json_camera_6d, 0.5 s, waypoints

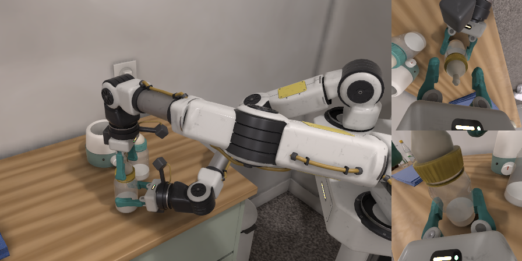R -175 158 882, -97 -2 26, 23 -51 83, 56. L -165 82 833, -4 85 53, -20 51 -84, 63. Camera 1531, 4 -85 -53
{"right": {"position": [-0.175, 0.158, 0.882], "rotation": [-0.113, -0.862, -0.494, 0.232, -0.506, 0.831], "gripper": 0.056}, "left": {"position": [-0.165, 0.082, 0.833], "rotation": [0.979, 0.141, -0.147, -0.199, 0.510, -0.837], "gripper": 0.063}}

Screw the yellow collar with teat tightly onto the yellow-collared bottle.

{"right": {"position": [-0.204, 0.144, 0.888], "rotation": [-0.111, -0.862, -0.495, 0.233, -0.507, 0.830], "gripper": 0.047}, "left": {"position": [-0.171, 0.033, 0.748], "rotation": [0.955, 0.293, -0.047, -0.205, 0.535, -0.820], "gripper": 0.070}}
